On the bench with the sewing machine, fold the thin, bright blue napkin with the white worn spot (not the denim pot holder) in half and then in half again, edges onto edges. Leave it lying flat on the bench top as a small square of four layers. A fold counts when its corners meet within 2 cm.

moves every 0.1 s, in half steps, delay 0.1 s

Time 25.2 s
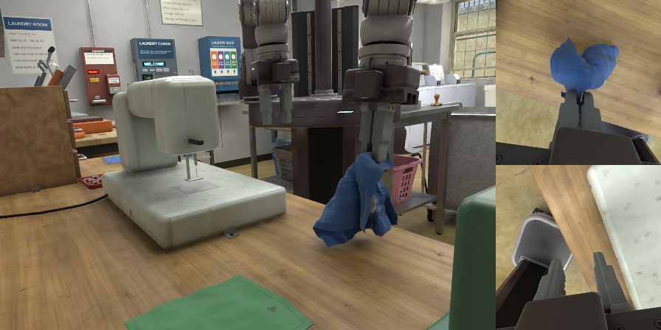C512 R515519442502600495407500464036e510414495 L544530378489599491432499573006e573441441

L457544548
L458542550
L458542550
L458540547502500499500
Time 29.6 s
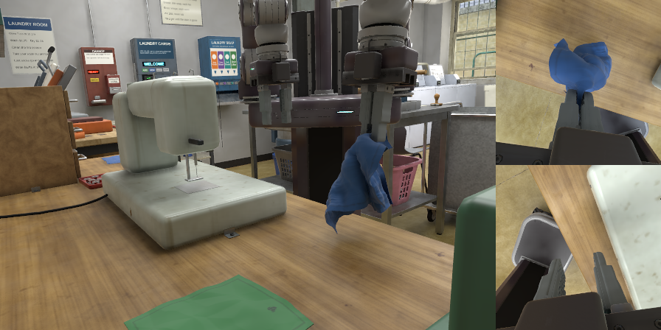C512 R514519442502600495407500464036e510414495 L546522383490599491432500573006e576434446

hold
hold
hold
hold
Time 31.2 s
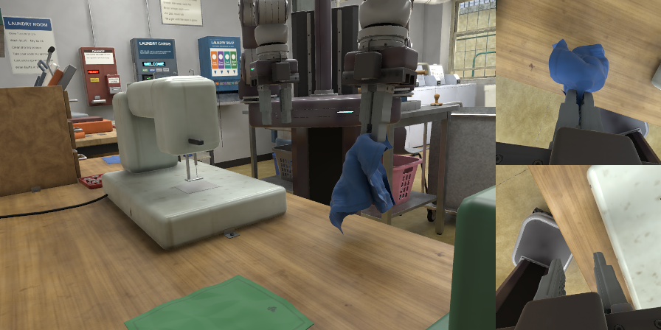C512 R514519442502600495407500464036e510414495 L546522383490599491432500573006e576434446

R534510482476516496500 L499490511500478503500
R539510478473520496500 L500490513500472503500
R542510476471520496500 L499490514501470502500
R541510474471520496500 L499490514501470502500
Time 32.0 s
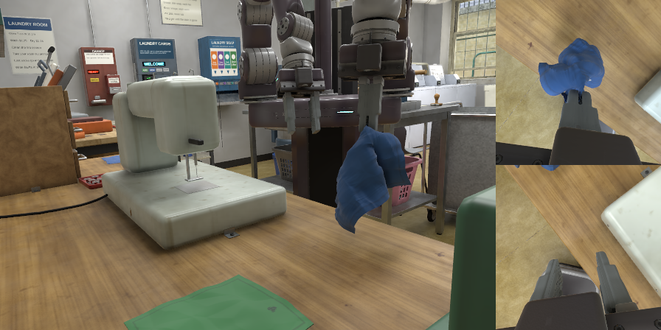C512 R530523432502592460401497490042e517418499 L546519387491599487410498543002e576429451

R535512474465514498500 L499490514500472503504
R533510473466510499500e516544507 L499490511500474503500
R534510472466508499500e523534494 L499488511500474503500e500490503
R538512471463506499500e525546493 L500492513501472502500e499490508
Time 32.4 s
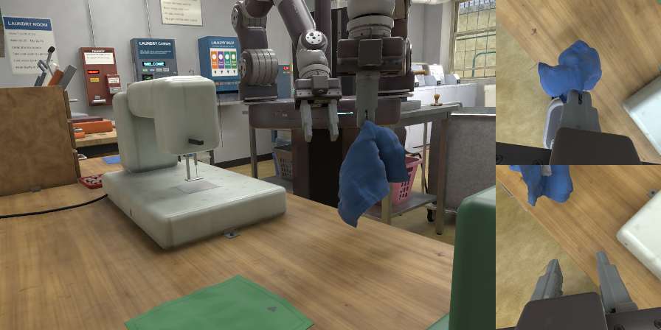C512 R537527427498580440400498501042e519430505 L545517389492599485403496523002e576427453

R538512471460506499500 L500492516501470502500
R538512474460506499500e528560493 L500488516500470503500e499494506
R537512475462506500500 L499488514500470503500
R537512475463504502500e544552475 L499490514500472503500
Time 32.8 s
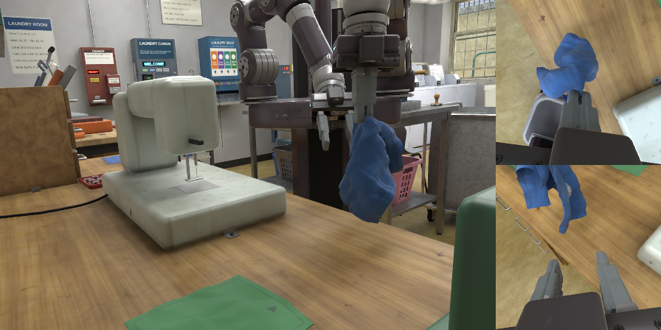C512 R545530421494563422400499506042e525441504 L545515392494599484400494502002e575424456

R530510480467504501500e541546474 L499492511501476502500e499494506
R524508485473502502500 L499492508501482502500
R514502491483502501500 L499494506500488500500
R504500499 L499496506
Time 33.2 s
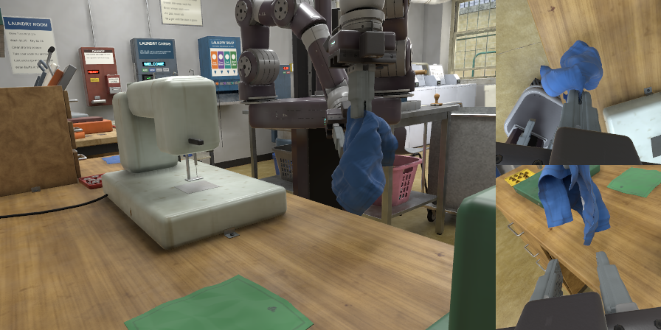C512 R552533417491544411400500510042e533451499 L545514394496599484401493484002e575423457

hold
hold
hold
hold
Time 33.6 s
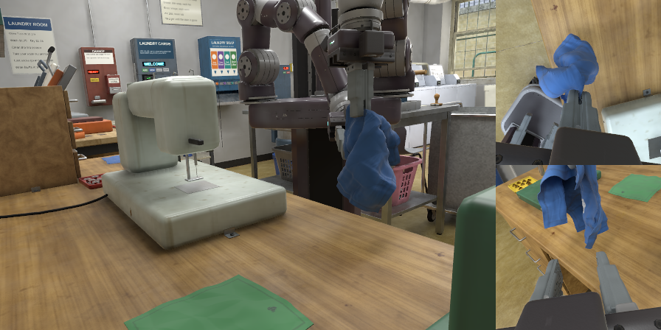C512 R552534417491541409401500510042e534452499 L545513394496599483402493482002e575423458

hold
hold
hold
hold
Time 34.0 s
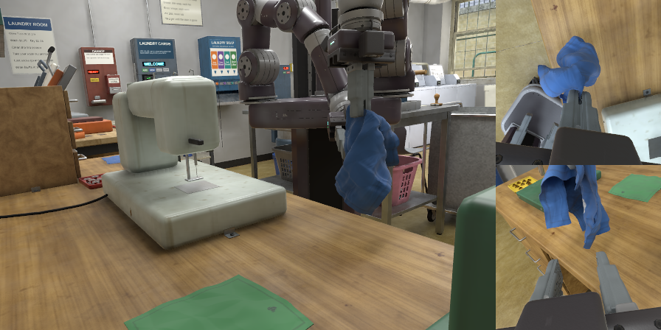C512 R552534416491541409401500510042e534452499 L545514394496599483402493482002e575423458

hold
hold
hold
hold
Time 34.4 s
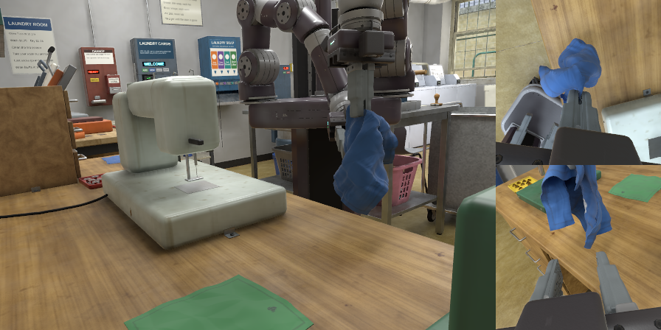C512 R552534416491541409401500510042e534452499 L545514394496599483402493482002e575423458

hold
hold
hold
hold
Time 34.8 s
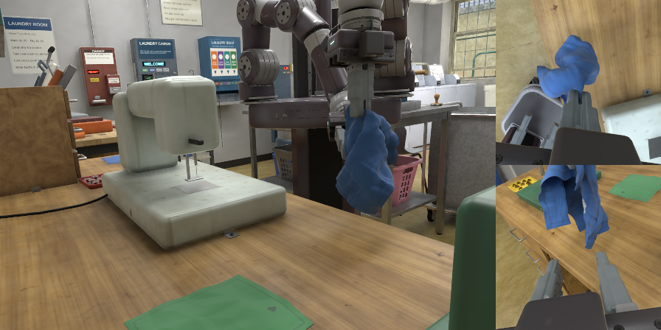C512 R552534416491541409401500510042e534452499 L545514394496599483402493482002e575423458

hold
hold
hold
hold
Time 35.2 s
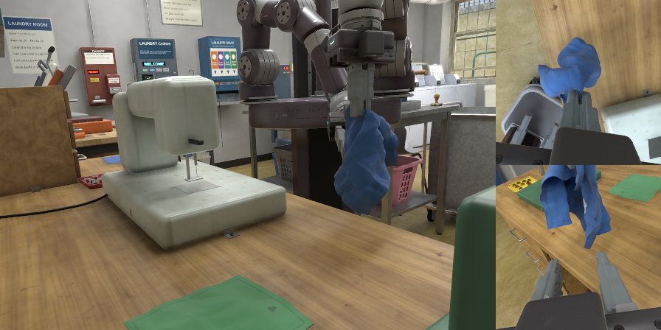C512 R552534416491541409401500510042e534452499 L545514394496599483402493482002e575423458

hold
hold
hold
hold
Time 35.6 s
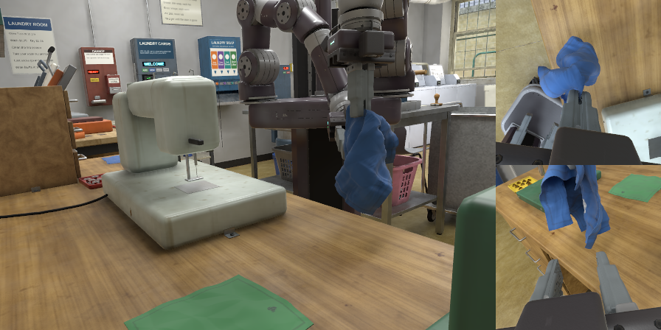C512 R552534416491541409401500510042e534452499 L545514394496599483402493482002e575423458

hold
hold
hold
hold
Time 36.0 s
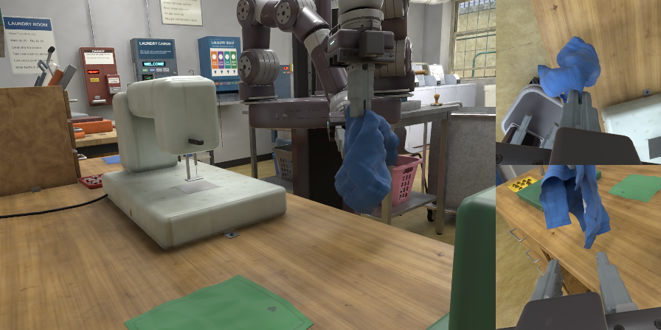C512 R552534416491541409401500510042e534452499 L545514394496599483402493482002e575423458

hold
hold
hold
hold
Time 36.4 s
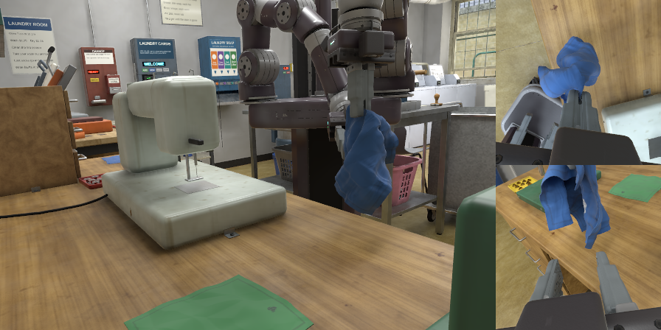C512 R552534416491541409401500510042e534452499 L545514394496599483402493482002e575423458

hold
hold
hold
hold
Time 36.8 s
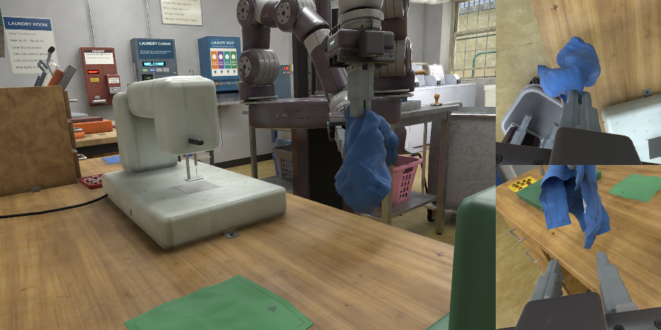C512 R552534416491541409401500510042e534452499 L545514394496599483402493482002e575423458

hold
hold
hold
hold
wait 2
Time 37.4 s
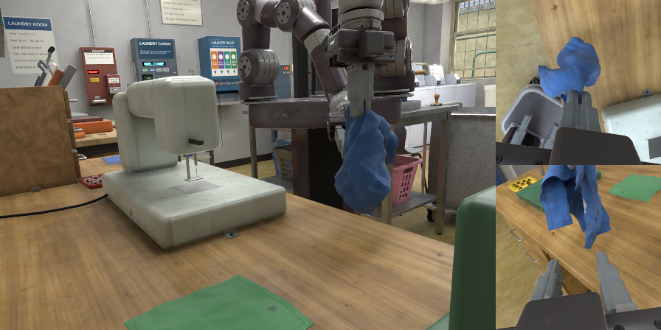C512 R552534416491541409401500510042e534452499 L545514394496599483402493482002e575423458

R499500498500500500496
R491504486e502502483
R486508473500500500496e505502468 Le502502499
R482512463
R484516459
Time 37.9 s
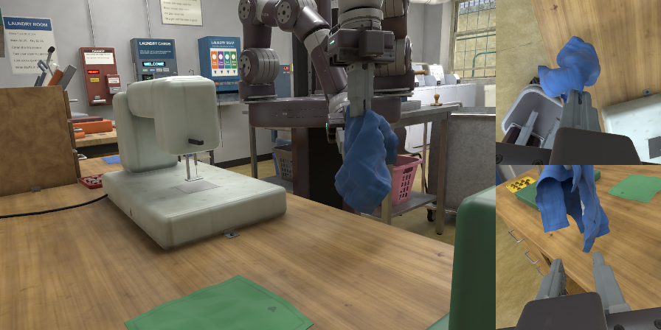C512 R551534414490541409401500510034e534452495 L545513394496599483402493482002e575422458

R487514456
R490518459
R492516462
R495514468
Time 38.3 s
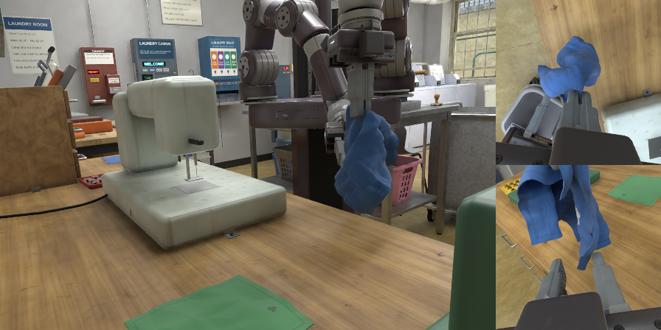C512 R548539404490541410401500511034e533457489 L545513394496599483402493482002e575423458

R496508483
hold
hold
hold
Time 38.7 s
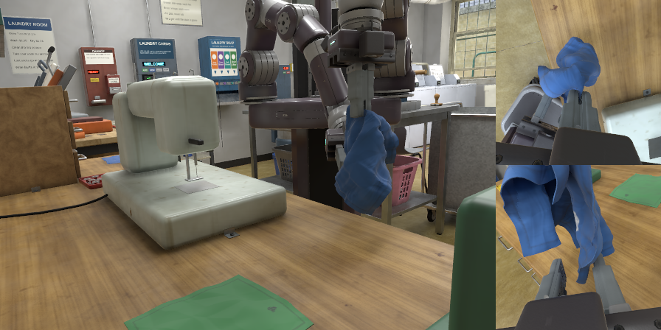C512 R547541399490541410401500511034e533460486 L545514394496599483402493482002e575423458

hold
R500498503 L504498502500490500500
R501496504 L510498502500478500500
R501496507 L513498503500470500500
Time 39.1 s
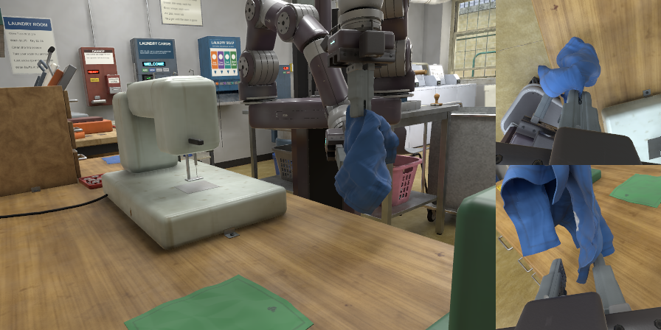C512 R547541399491541410401500510034e533460486 L545514394497599483402493480002e575423458

L513498503500468500500
R499498506 L513498503500468500500
R501498507 L513498503500468500500
R501498507 L512498505500466500500
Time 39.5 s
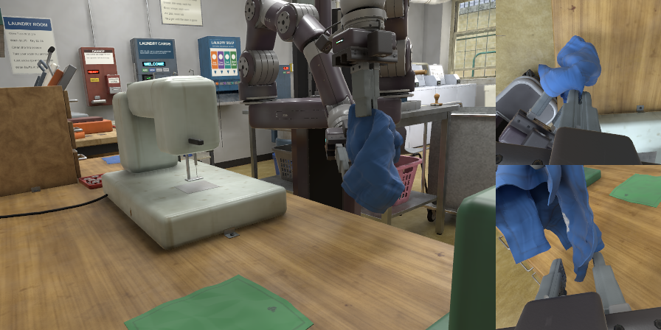C512 R547541400490541410401500510034e533459487 L548513394500599483409493458002e576422458

R501496507 L512498505500466500500
R501496507 L514498507499468498500
L514498507499468498500
R499498506 L512498508500466500500
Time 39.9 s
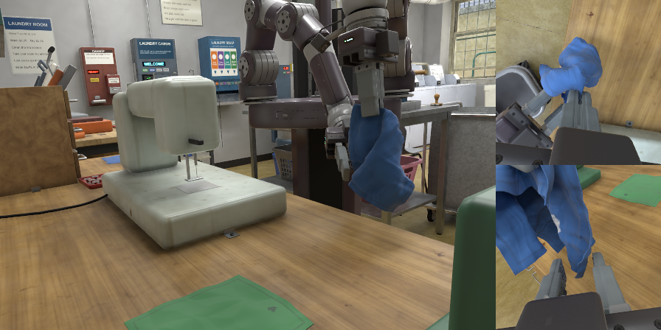C512 R547540401491541409401500510034e533459487 L551513395504599483422493438002e576422458

R499498506 L511498507500466500500
R501498507 L509498508500468500500
L510500510500468500500
L510500510500472500500
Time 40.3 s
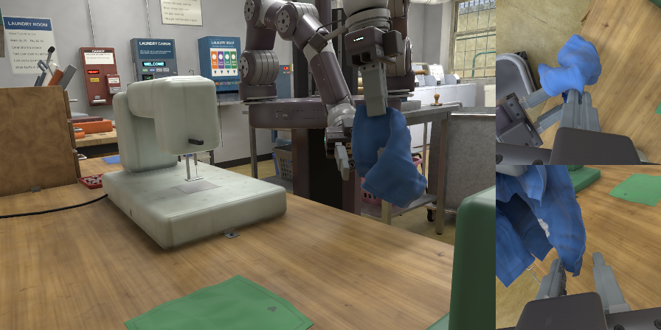C512 R548540402491541409401500510034e533459488 L553513396508598485439493421002e576422459

R500498503 L508498506500478500500
L504498505500486500500
hold
R500498503
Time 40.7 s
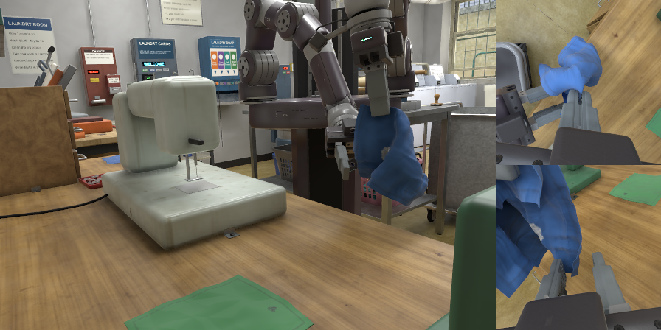C512 R548540402490541410401500510034e533459488 L555514397511599487453493412002e576422459

hold
hold
hold
hold
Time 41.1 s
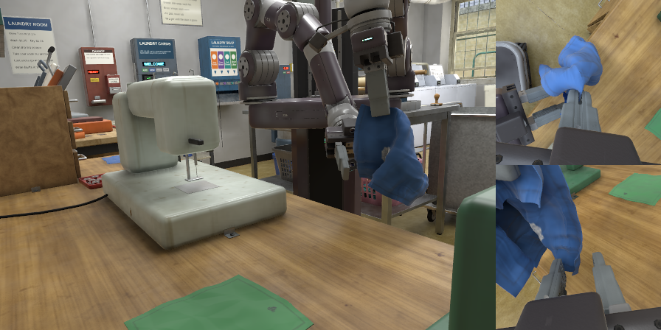C512 R548540403490541410401500510034e533459488 L555514397511599487454493412002e576422459

hold
hold
hold
hold
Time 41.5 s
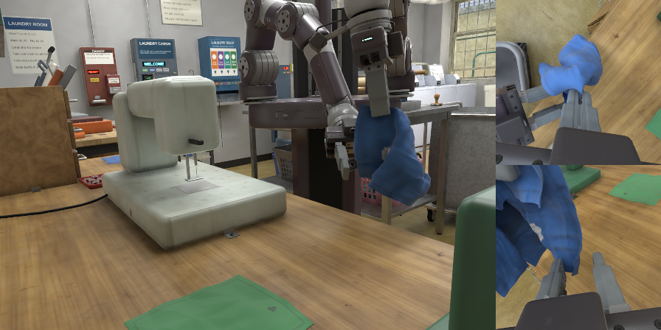C512 R548540403490541410401500510034e533459488 L555514397511599487454493412002e576422459

hold
hold
hold
hold
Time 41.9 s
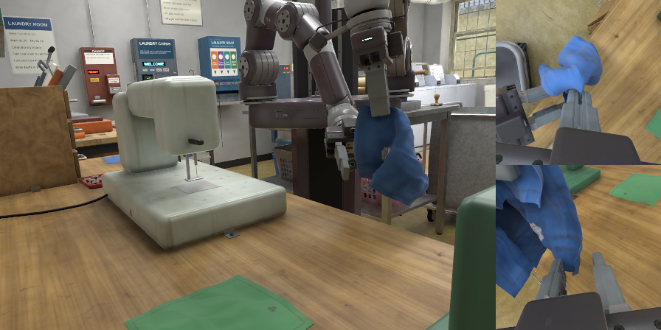C512 R548540403490541410401500510034e533459488 L555514397511599487454493412002e576422459

hold
hold
R506502492
R511506486
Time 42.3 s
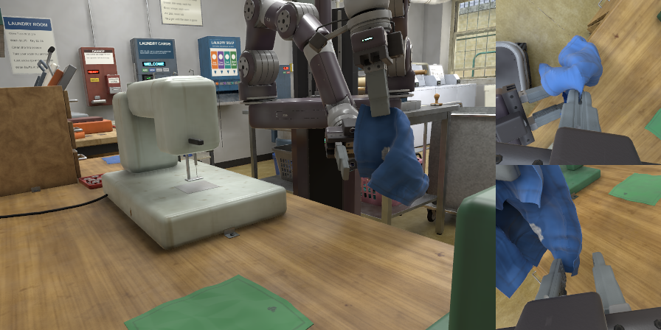C512 R548540402490541410401500510034e533459488 L555514397511599487454493412002e576422459

R508504488
hold
R500498503
hold
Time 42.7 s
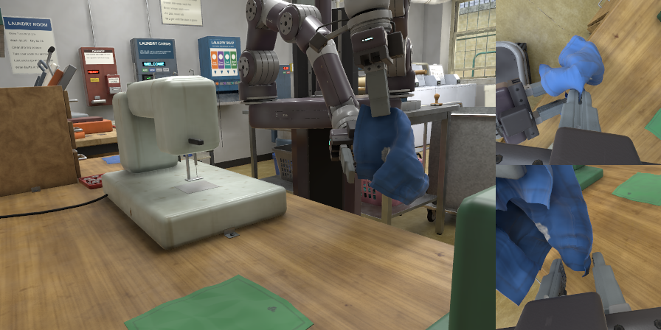C512 R549541400490541410401500511034e534460486 L555514397511599487454493412002e576422459

hold
hold
hold
R498498501500500500496
hold
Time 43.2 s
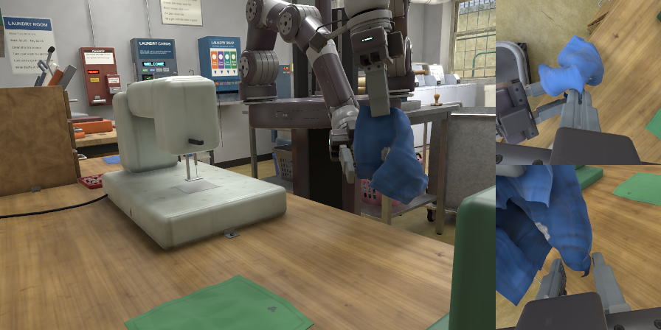C512 R549541400491541410401500510034e534460487 L555514397511599487454493412002e576422459

R501498502498500501496
hold
R500498503500500500496
hold
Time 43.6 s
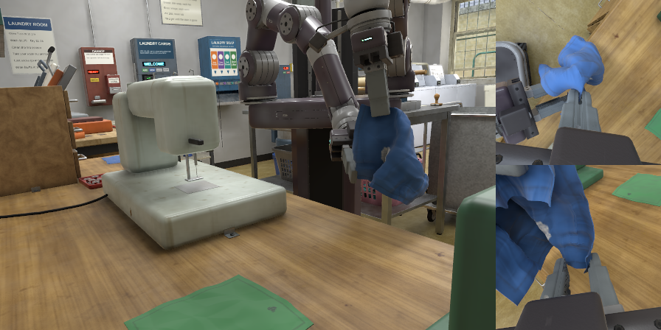C512 R550541400490541409401499510026e535461486 L555514397511599487454493412002e576422459

R498498501499500498496
hold
R500498503500500500496
R500498503
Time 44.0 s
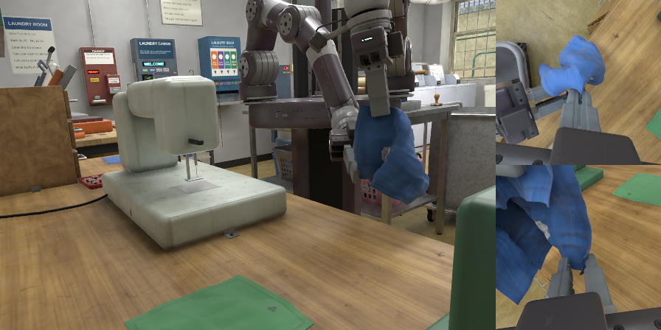C512 R549541400491541409401500510018e534461486 L555514397511599487454493412002e576422459

R500498503500500500496
hold
R498498501500500500497
hold
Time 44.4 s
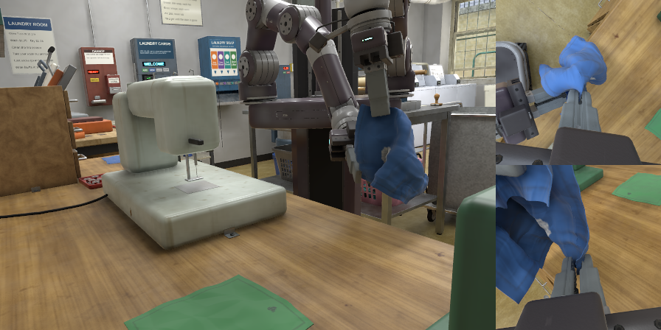C512 R549541400491541409401500510009e534461487 L555514397511599487454493412002e576422459

R501498502500500500497
hold
R500498503
hold
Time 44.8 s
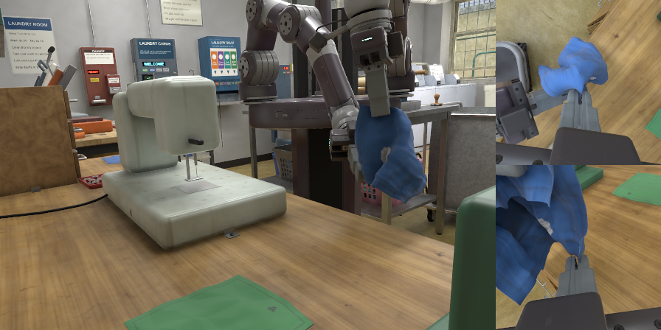C512 R549541400491541409401500510002e534461487 L555514397511599487454493412002e576422459

hold
R498498501500500500506
hold
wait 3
R498496501503496503500 L499498498497508500500
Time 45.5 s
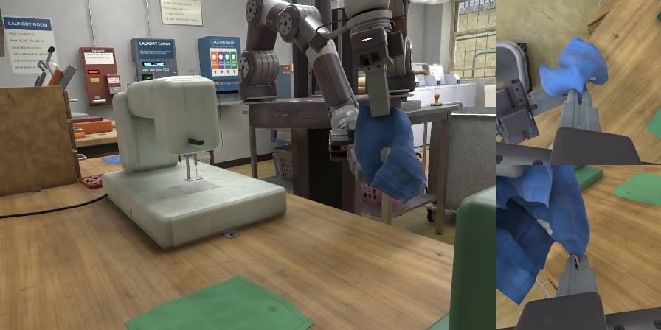C512 R549541400491541409401500510002e534460487 L555514397511599487454493412002e576422459

R494496499505494506500 L496498495496516501500
R490494498508492509500 L493498495494520502500
R489494496509492511500 L492498494493522501500
R486494496510492512500 L491498489493524501500
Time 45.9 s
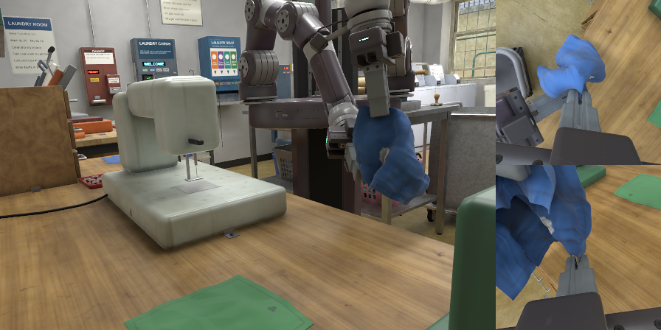C512 R548541399493545411400494505002e533459486 L554514396508598482444490418002e576422459

R482492494510490512500 L490498488493526501500
R481492492511490514500 L489500486493528501500
R478492492511488514500 L487500485491530502500
R477490491513488515500 L485500481491532502500
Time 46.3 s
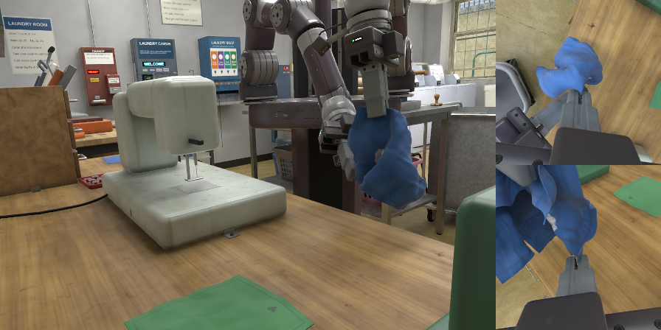C512 R545540398494551414401485497002e530455485 L552514393504597476429486431002e577422460

R474488490513488515500 L484498480490534500500
R471488490514488517500 L481500477488534502500
R470486488514488517500 L483500475488534502500
R469484487514488517500 L481500474488536502500
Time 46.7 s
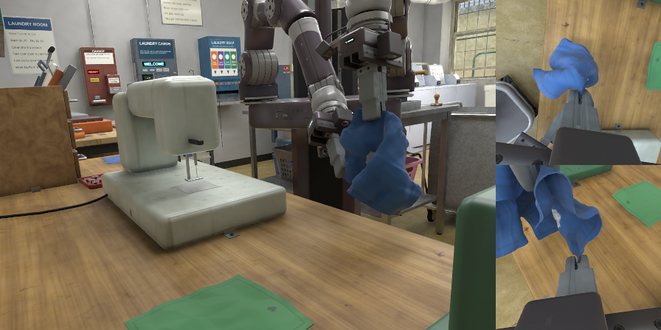C512 R539537395496558419404474486002e526451484 L548515388496595470415481452002e577422459

R466484487514486517500 L480500472490538500500
R465484485515486519500 L477500472490538500500
R462484485515486519500 L476500471488538502500
R463484486515486519500 L478500469490538503500
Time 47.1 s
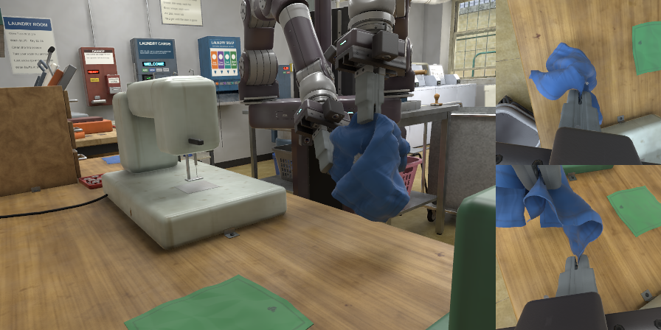C512 R532534392496566425411464473002e522445481 L544515382487593465405478478002e577424456

R462480485515486519500 L478500469490538503500
R462478485515488519500 L478500469488538502500
R462476482515488519500 L476500468488538502500
R464474481515486519500 L475500466488538502500
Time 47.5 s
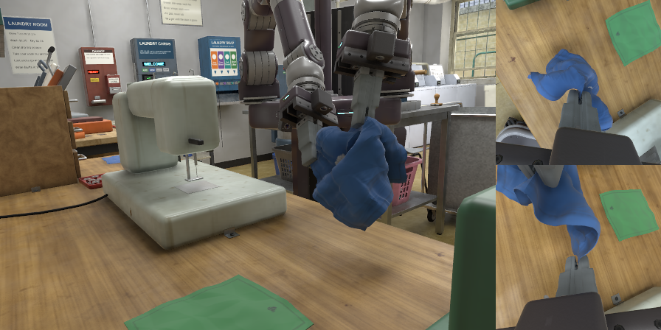C512 R524530388495573432419457460002e519438476 L539516374475590464403476507002e577428452

R465474479515486519500 L476500468488536502500
R469474481512488518500 L478500469490534500500
R472474482511488517500 L479500471490532500500
R475472479513488515500 L478500474491532502500
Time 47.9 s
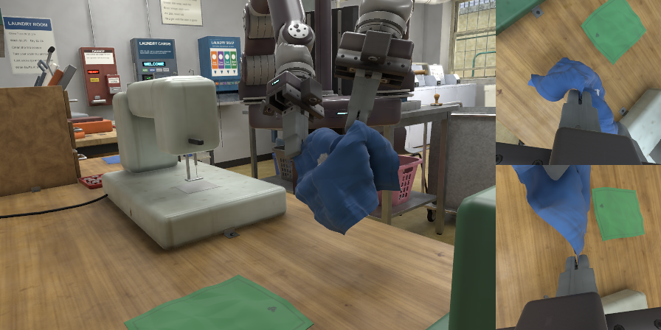C512 R517526384491579439429452448002e516432469 L534516367466587466408477533002e577434446

R477474478513488513500 L478500474491532502500
R479476478513488513500 L478500474491528502500
R481478477510488512500 L480500472493524501500
R482480478510488512500 L481500474496516501500
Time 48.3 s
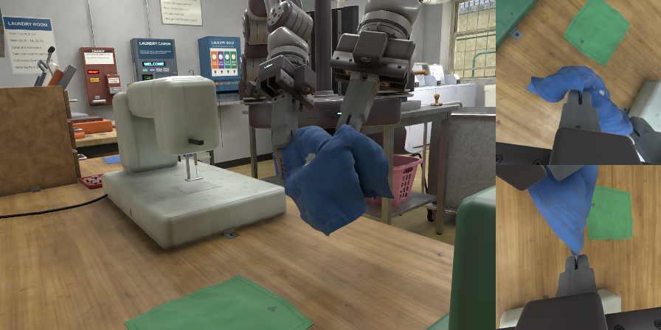C512 R512521378488583445439450438002e514432467 L530517361458585469418478553002e576441441

R484482480509490511500 L484500477
R485484481509492511500 L484500480497502500500
R487486485506492511500 L486500483
R491490492 L490498490498500501500
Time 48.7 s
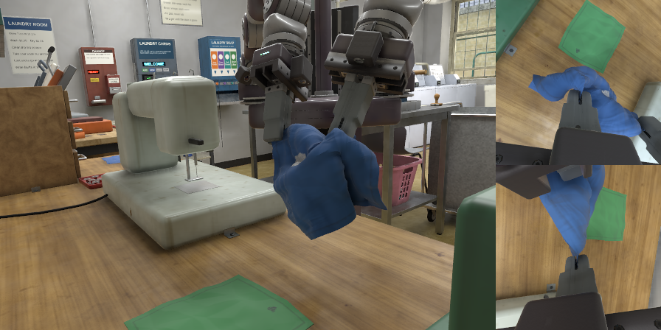C512 R508518374485585450447450431002e513435464 L526517356456585470421479558002e575448436

R496494498
hold
R501498502
R501498502500498500500
